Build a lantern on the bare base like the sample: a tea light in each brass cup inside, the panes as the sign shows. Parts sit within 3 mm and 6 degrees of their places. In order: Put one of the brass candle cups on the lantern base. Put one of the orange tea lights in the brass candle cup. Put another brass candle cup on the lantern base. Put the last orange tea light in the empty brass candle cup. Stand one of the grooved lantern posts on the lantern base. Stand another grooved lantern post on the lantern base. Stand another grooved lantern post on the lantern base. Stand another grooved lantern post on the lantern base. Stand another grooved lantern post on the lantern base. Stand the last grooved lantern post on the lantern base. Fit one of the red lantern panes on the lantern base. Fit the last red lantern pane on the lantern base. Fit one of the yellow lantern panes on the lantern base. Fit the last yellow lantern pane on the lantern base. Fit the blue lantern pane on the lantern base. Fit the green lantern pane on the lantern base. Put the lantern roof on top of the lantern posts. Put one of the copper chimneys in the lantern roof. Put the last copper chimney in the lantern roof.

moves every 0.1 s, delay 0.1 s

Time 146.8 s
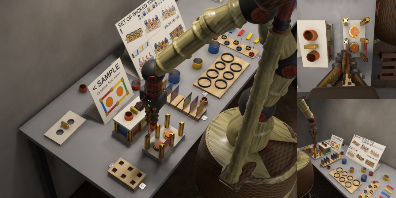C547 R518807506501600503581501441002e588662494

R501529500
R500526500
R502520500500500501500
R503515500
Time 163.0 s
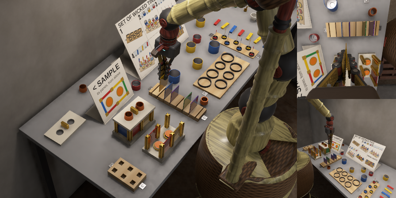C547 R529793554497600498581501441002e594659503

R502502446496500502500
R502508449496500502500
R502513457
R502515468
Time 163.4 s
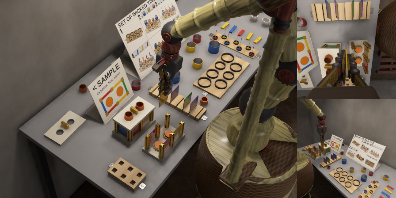C547 R529794532494600494581501441002e602658495

R502514480498500501500
R502511490
R502507497
R502504500
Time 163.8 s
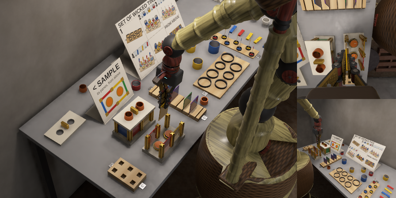C547 R529800523493599492581501441002e601659494

hold
hold
hold
R501499500
R501501500
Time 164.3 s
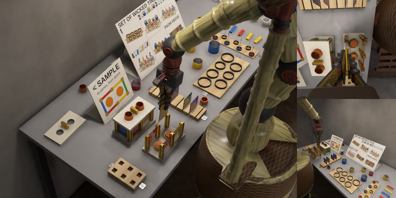C547 R529801523493599492581501441002e600659495

R502502500
R502503500
R502503499
R502503499
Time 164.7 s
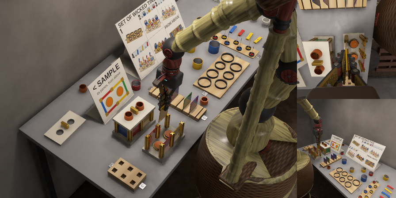C547 R529802523493599492581501441002e599660495

R502502500
R503502502
R502502502
R502503501
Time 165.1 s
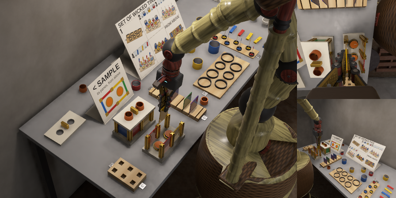C547 R529804523493599492581501441002e598660496

R501502500
hold
hold
hold
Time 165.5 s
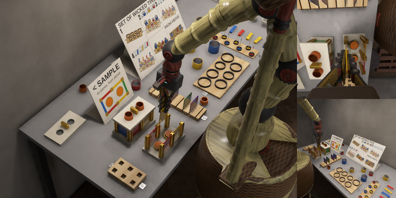C547 R529805523493599492581501441002e597660496

R501499500501501500500
R501500499502501499500
R500502497504500497500
R498505495506500496500
R498515496506500497500
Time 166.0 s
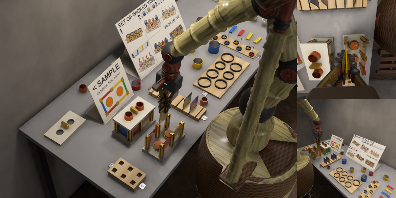C547 R529806522495600495580501440002e596660496

R499526498503500498500
R501529499
R502526500
R502520500501500501500
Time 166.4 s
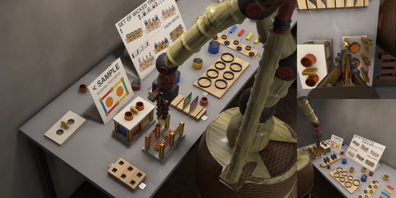C547 R528816521499600500580500440002e587663499

R502515500
R502510500
R502506500
hold
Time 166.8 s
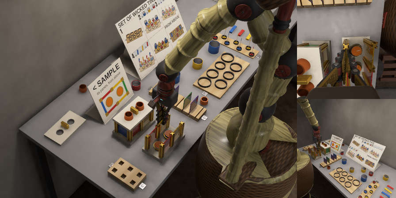C547 R528823521499600501580501440002e581666501

hold
R501500500500500500510
hold
hold
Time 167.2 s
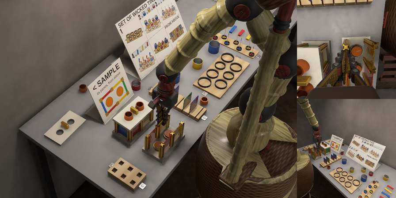C547 R528824521499600501580501440002e581666501

hold
hold
hold
R502497500
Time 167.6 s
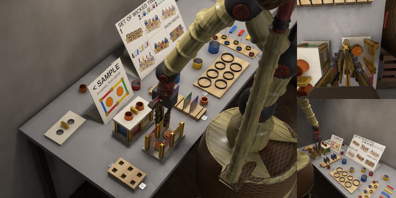C547 R528824521499600501580501440016e580666501

R501492500
R501484501
R503473503
R507466508
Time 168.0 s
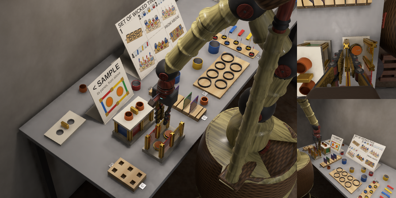C547 R528820521499600501580502441016e583665500

R515472524
R521484541
R521495552
R517499555500500499500
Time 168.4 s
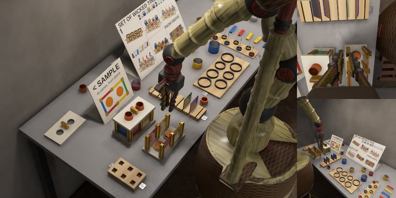C547 R534811533498600500580502440016e593661499

R512502555
R508504555
R504506555501500498500
R500507554
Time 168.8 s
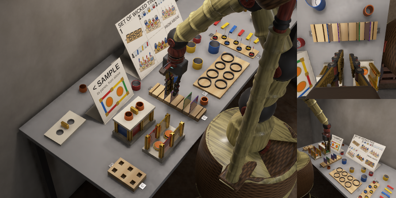C547 R538812556498600499580501440016e589663508

R495511548
R494514538
R496519522
R499523508
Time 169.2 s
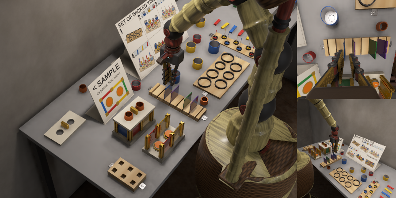C547 R536817574500600499580499440016e582668522

R501523500
R502519498
R501512499
R501506500
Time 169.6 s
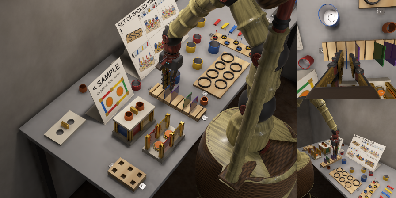C547 R536826575500600500580500440016e577673527

R501501500
hold
R501499500
hold
hold
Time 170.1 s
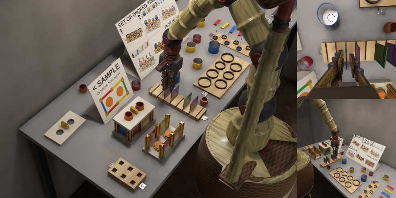C547 R536827575500600500580500440016e576673528

hold
R501498499500500500484
hold
hold
R501499500
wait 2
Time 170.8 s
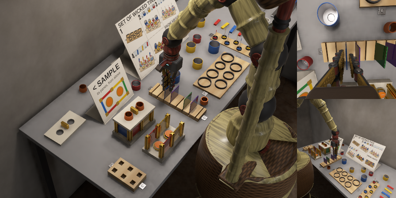C547 R536827575500600500580500440010e576673528

hold
hold
hold
hold
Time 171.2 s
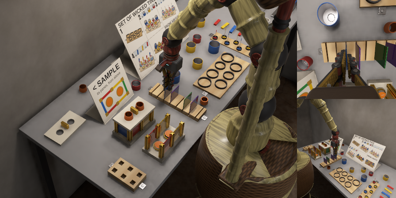C547 R536827575500600500580500440002e576674528

R501496500
R501492500
R501484500
R501476499
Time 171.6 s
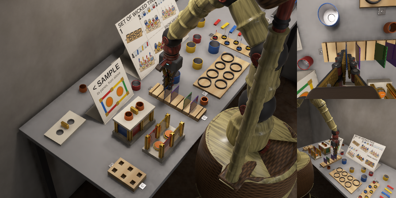C547 R536826575500600500580500440002e577673528

R501465498500499500500
R500454496500498500500
R498453489499494500500
R496461479499488500500
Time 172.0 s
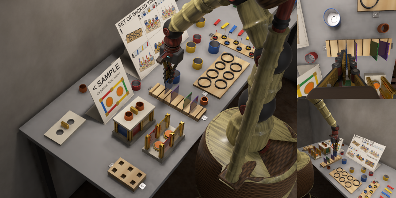C547 R536813574500600501581501442002e583667520

R495472472498483500500
R494478471498481500500
R495483470498481500500
R494486470498480501500
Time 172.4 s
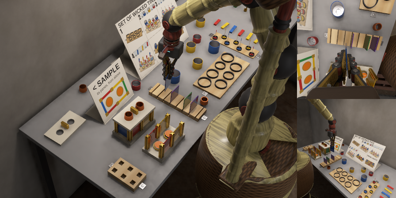C547 R534800564500600500592500460002e590662509

R494487469498480501500
R495489468498481500500
R495491468498481500500
R495492468497480500500
